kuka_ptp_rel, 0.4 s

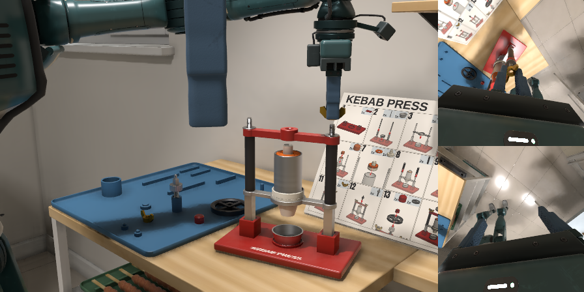R joints -19 122 32 112 -58 87 -145, 378 -325 383, 0 0 -100, 0 -100 0, 110. L joints 94 24 -88 59 -89 95 24, 595 174 279, 0 0 -100, -21 -98 0, 19. Torso joints 479. Base. Camera 376 -652 425, 3 97 -24, 100 -3 -2

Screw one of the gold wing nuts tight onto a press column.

L: PTP_REL {A1 -0.96, A2 0.73, A3 -0.16, A4 1.40, A5 -0.74, A6 -1.75, A7 0.59}
L: GRIP(9.8)
